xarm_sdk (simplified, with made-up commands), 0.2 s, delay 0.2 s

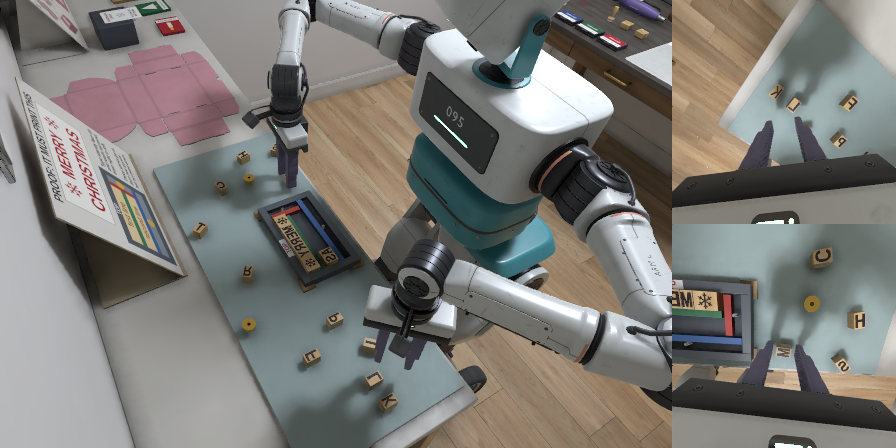R 362 -261 836, 0 0 -100, -3 -100 0, 40. L 393 257 874, 0 0 -100, 76 -65 0, 40. Base. Camera 692 503 1626, -35 -56 -75, -88 47 7
right.set_servo_cartesian([362.5, -261.2, 836.1, -179.8, -0.1, -1.7])
right.set_gripper_position(267)
left.set_servo_cartesian([393.2, 257.1, 874.3, 180.0, -0.1, 49.3])
left.set_gripper_position(267)
base.move(0.0, 0.0, 0.0)

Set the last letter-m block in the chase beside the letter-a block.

right.set_servo_cartesian([362.4, -261.1, 836.1, -179.8, -0.2, -1.6])
right.set_gripper_position(154)
left.set_servo_cartesian([393.0, 257.1, 874.3, 180.0, -0.1, 49.3])
left.set_gripper_position(270)
